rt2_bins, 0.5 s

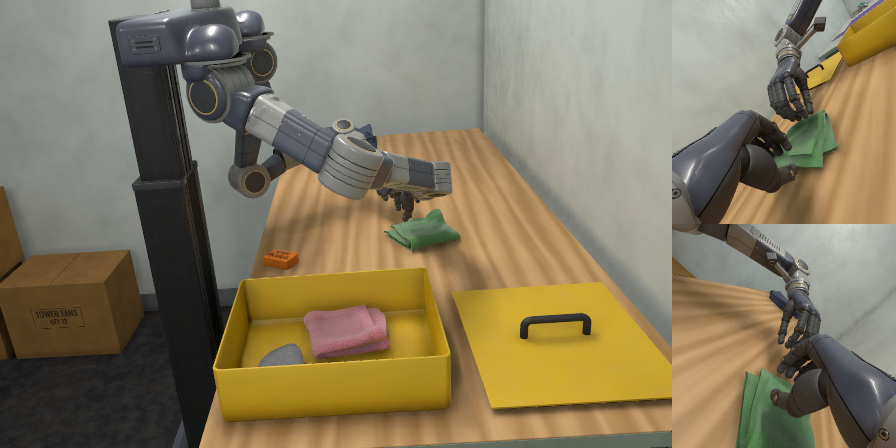R 434 46 80, -9 41 -91, -21 88 42, 23, tips 15 29 124, 21 67 125, 4 68 125, -13 66 122, -28 68 109. L 406 165 85, 29 -36 -89, -56 69 -46, 19, tips 15 -31 124, 21 -65 125, 4 -65 125, -13 -65 122, -28 -67 109. Base. Camera 325 -1381 639, -4 93 -38, 100 1 -8

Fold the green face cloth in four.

0 134 103 125 135 130 124 206 128 129 128 128 125 127 128 126 127 128 126 128 128 126 128 123 86 116 123 125 101 219 128 127 128 128 130 128 128 129 128 128 130 128 128 130 128 128 128 128
